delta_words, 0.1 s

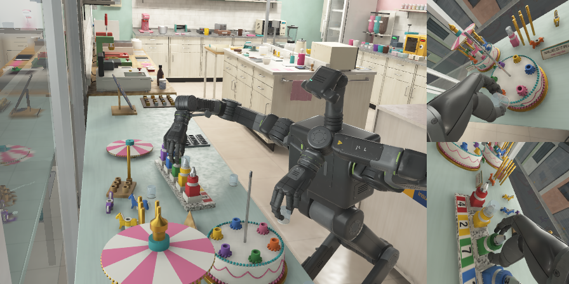R -109 612 1464, 0 100 0, -32 0 -95, 48, tips 15 15 125, 24 78 125, 6 79 125, -10 40 66, -21 39 60. L 224 560 981, 0 100 -1, 78 0 62, 26, tips 14 -26 124, 23 -66 125, 6 -68 125, -10 -43 56, -22 -41 51. Base. Camera 724, 2 35 94, 100 -5 0

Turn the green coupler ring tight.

R right 1 near 1 ccw 29t500500500i500500500m500500500r500500500l500500499 L close 15t501482495i499510497m500510496r500500500l501500500 B500500500
